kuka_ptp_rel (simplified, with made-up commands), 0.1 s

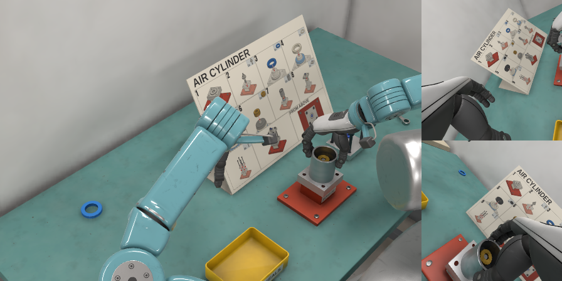R joints 132 42 -99 122 78 -67 62, 515 -99 128, 0 0 -100, 92 40 0, 54, tips 15 11 125, 24 80 125, 7 79 125. L joints 129 52 -77 113 88 -87 47, 526 191 231, 0 0 -100, -96 28 0, 63, tips 15 -8 125, 21 -86 126, 4 -86 126. Torso joints 150. Base. Camera -159 618 1005, 64 -40 -66, -52 -85 0

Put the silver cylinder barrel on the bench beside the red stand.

R: GRIP(35.9)
R: SET_thumb({thumb_x 0.2, thumb_y 4.8, thumb_z -0.9})
R: SET_index({index_x -0.3, index_y -4.0, index_z -0.7})
R: SET_middle({middle_x 0.0, middle_y -4.1, middle_z -0.8})
L: GRIP(63.5)
